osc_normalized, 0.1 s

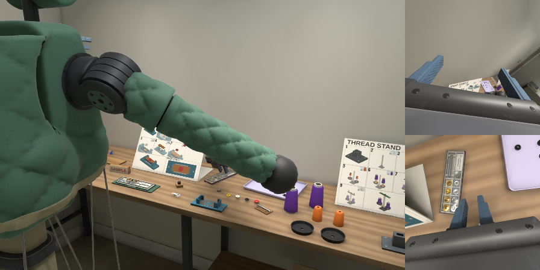R 767 -301 87, 56 -7 -82, -11 -99 0, 21. L 759 457 679, 71 -69 -12, -63 -71 33, 110. Base. Camera -615 -808 711, 87 39 -29, 41 -91 -1

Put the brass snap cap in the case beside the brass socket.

[0.055, -0.135, -0.005, 0.000, -0.004, -0.042, 0.62, 0.000, 0.000, 0.000, 0.000, 0.000, 0.000, -1.00, 0.000, 0.000, 0.000]
